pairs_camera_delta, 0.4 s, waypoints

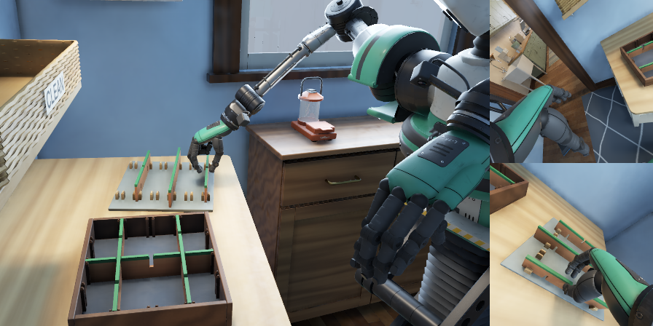R -107 13 1274, -9 92 37, -100 -7 -7, 18, tips 15 30 124, 23 63 125, 6 63 125, -10 40 66, -21 39 59. L 174 93 517, -4 92 39, 87 -16 46, 96, tips 15 12 123, 21 -106 124, 4 -106 125, -13 -107 122, -28 -104 102. Camera 569, 4 -92 -38

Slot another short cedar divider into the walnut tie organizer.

R: position x=-1 y=+20 z=+8 rotation rx=+0.0 ry=+0.0 rz=+0.1 grip=-9 thumb thumb_x=+0 thumb_y=+5 thumb_z=+0 index index_x=+0 index_y=-4 index_z=+0 middle middle_x=+1 middle_y=-5 middle_z=+0 ring ring_x=+0 ring_y=+0 ring_z=-1 little little_x=+0 little_y=+1 little_z=-1 | L: position x=+0 y=+0 z=+0
